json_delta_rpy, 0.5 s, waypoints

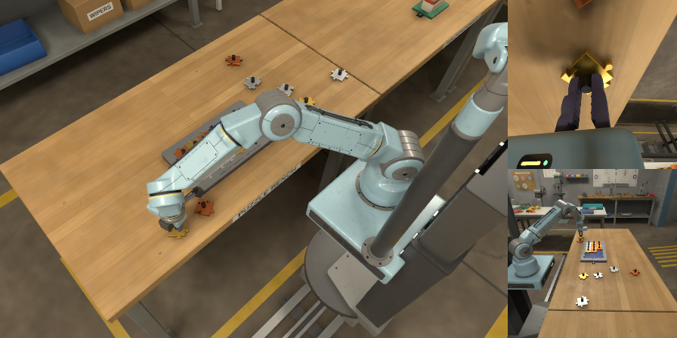R 371 560 28, 0 0 -100, -96 -29 0, 14. Base. Camera -117 735 1060, 39 -38 -84, -68 -73 1

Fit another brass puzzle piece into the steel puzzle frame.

{"arm": {"position": {"x": 1.1, "y": -2.0, "z": 17.0}, "rotation": {"roll": 0.0, "pitch": 0.0, "yaw": -0.5}, "grip": 0.00}, "base": {"forward": 0.0, "left": 0.2, "turn_left": 0.0}}
